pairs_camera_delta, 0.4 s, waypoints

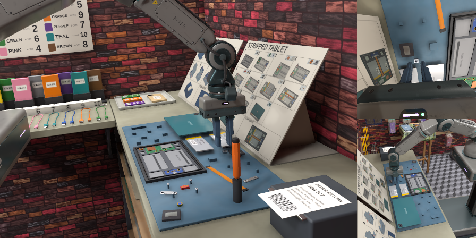R 119 57 927, 7 96 28, -97 13 -19, 20. Base. Camera 359, -8 -96 -28

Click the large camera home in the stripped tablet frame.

position x=+2 y=+19 z=+2 rotation rx=+0.3 ry=+3.8 rz=+1.2 | base forward=+0 left=+0 turn_left=+0.0
